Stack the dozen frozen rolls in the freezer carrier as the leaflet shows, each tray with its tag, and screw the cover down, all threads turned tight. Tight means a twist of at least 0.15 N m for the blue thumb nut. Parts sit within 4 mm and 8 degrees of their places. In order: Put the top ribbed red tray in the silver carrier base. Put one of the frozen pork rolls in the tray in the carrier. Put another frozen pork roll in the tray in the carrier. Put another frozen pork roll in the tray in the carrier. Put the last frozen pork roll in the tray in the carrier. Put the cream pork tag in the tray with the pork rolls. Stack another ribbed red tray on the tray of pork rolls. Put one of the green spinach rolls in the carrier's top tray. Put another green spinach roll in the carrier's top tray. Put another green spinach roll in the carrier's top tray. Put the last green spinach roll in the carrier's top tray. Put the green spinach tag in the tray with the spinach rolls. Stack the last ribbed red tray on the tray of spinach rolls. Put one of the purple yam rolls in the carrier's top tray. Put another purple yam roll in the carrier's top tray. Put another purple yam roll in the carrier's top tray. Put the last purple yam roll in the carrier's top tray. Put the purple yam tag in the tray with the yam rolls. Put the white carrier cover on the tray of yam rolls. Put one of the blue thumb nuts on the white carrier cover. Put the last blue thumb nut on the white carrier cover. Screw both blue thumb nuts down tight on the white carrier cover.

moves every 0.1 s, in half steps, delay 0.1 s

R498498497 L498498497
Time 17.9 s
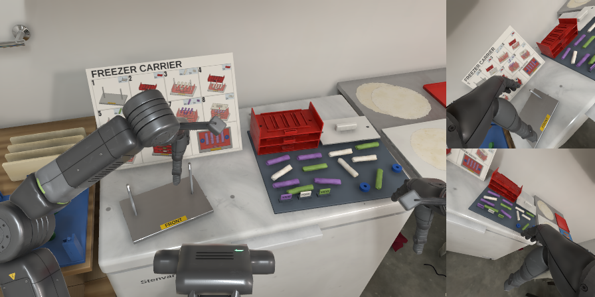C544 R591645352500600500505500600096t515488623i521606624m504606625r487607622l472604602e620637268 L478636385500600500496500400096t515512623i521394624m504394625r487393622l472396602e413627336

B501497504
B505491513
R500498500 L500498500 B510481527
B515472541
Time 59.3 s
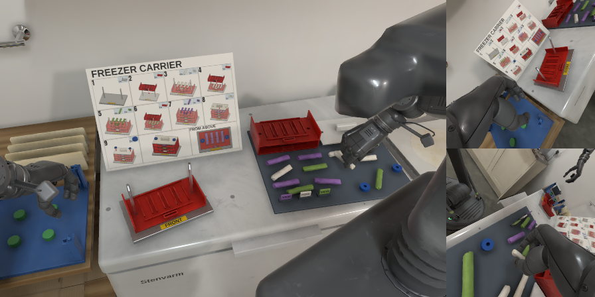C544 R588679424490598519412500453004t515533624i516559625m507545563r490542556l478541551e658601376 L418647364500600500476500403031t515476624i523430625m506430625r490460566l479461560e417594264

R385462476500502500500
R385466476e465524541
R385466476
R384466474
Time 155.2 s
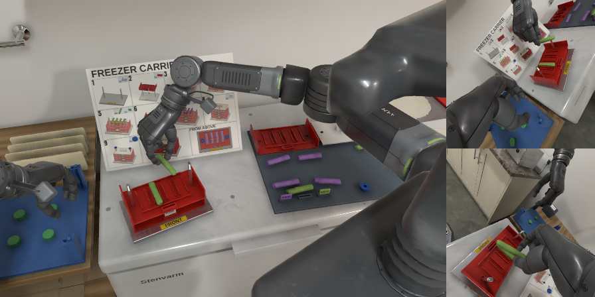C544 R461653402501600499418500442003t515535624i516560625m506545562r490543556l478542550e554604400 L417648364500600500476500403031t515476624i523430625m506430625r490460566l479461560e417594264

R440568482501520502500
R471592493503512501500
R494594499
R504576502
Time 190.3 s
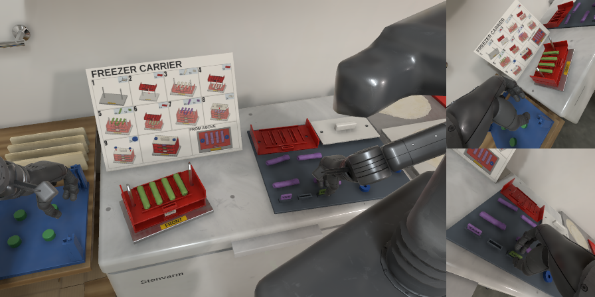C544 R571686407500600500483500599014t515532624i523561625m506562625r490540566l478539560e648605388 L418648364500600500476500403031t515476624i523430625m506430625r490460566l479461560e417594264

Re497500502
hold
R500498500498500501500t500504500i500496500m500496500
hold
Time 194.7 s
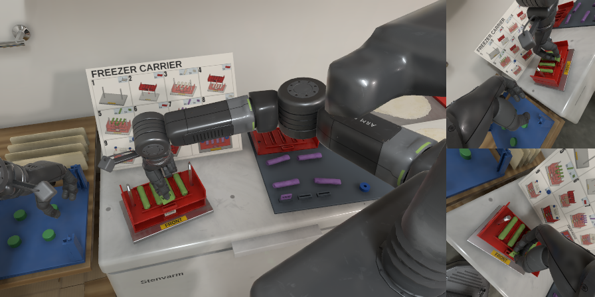C544 R465672390528593474459536584000t515539624i523553625m506553625r490543556l478542551e541606392 L417648364500600501476501403031t515476624i523430625m506430625r490460566l479461560e417593264

hold
hold
Ri499493497m500495498
hold
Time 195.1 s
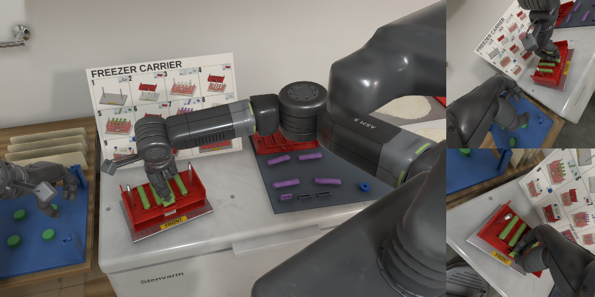C544 R465673390527593474459535584000t515539624i523553625m506553625r490543556l478542551e541608392 L417648364500600501476501403031t515476624i523430625m506430625r490460566l479461560e417594264

hold
R506498501
hold
hold
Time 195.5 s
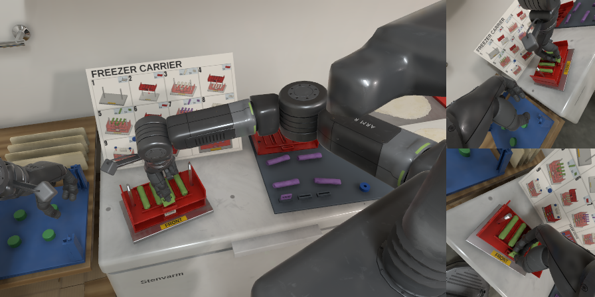C544 R466673390527593474459535584000t515539624i524552625m506553625r490543556l478542551e542608392 L417648364500600500476501403031t515476624i523430625m506430625r490460566l479461560e417594264

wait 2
R503500498503500501500
R503502498
R503504498
R502504499
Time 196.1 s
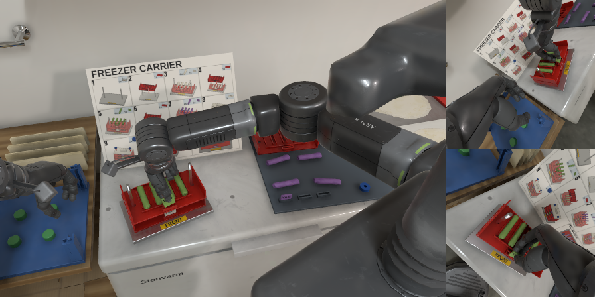C544 R466673390527593475459534585000t515539624i524552625m506553625r490543556l478542551e542609392 L417648364500600500476501403031t515476624i523430625m506430625r490460566l479461560e417594264

R502504499
R500502500t503513495m499493497e497516495
Re497520495
R500500500501500502500
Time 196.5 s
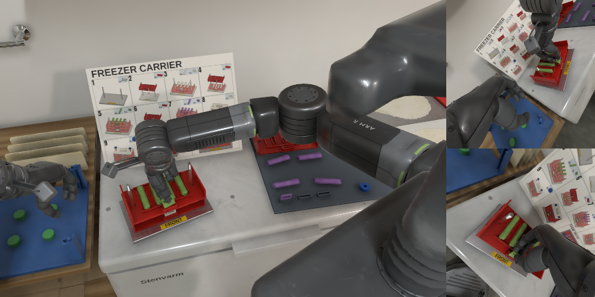C544 R465674390527593475459534585000t515539624i524552625m506553625r490543556l478542551e542610391 L417648364500600500476501403031t515476624i523430625m506430625r490460566l479461560e417594264

R501498497505500504500
R502498496509502511500
R507498493517502518500
R512500492522504522500
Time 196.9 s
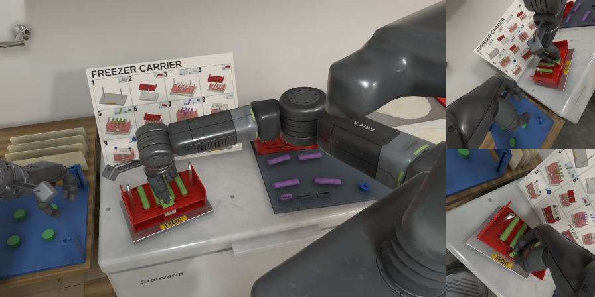C544 R465675390523595479458529586000t516539624i524553625m506553625r490543556l478542551e542612392 L417648364500600500476501403031t515476624i523430625m506430625r490460566l479461560e417594264

R515502490524502525500
R515504490525502527500
R513506491525502527500
R511506491521502520500
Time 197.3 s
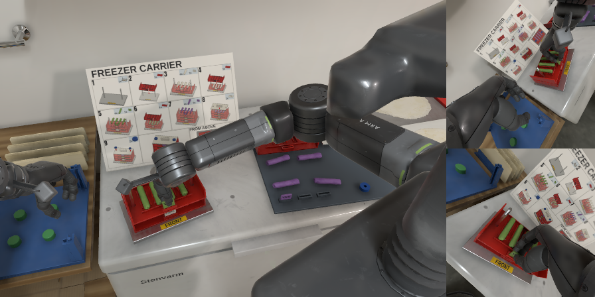C544 R466676388505600496457506590000t516539624i524553625m506553625r490543556l478542551e548613396 L417648364500600501476501403031t515476624i523430625m506430625r490460566l479461560e417594264

R508504494512500511500
hold
hold
Rt501511497i498494498m500495498
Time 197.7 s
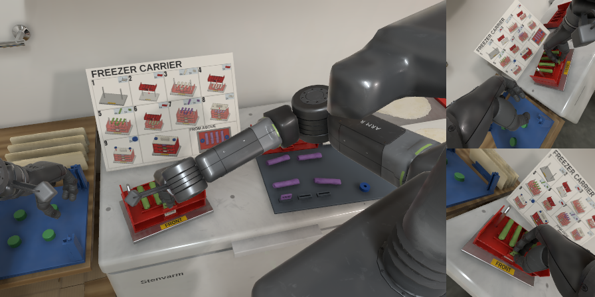C544 R467676388498600504457496590000t516539624i524553625m506553625r490543556l478542551e550614397 L417648364500600500476501403031t515476624i523430625m506430625r490460566l479461560e417594264

Rt501505499i499497499m500498499
R503498498t500499500i500501500m500501500
hold
Rt500498500i500502500m500502500
Rt500498500i500502500m500502500
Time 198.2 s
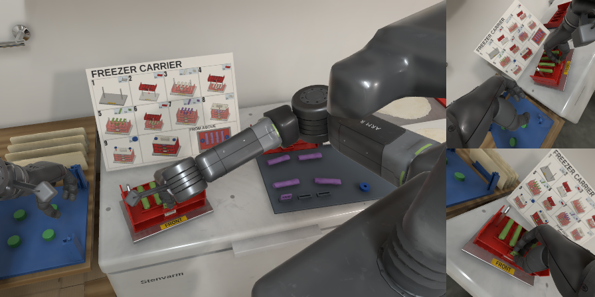C544 R467676388498600503457496590003t515537624i524554625m506554625r490543556l478542551e550614397 L417648364500600500476501403031t515476624i523430625m506430625r490460566l479461560e417594264

Rt500497500i500504500m500504500
Ri500504500m500504500r500499501l500500501
Rt500499500i500504500m500504500r500498504l501498503
hold
Rr500499504
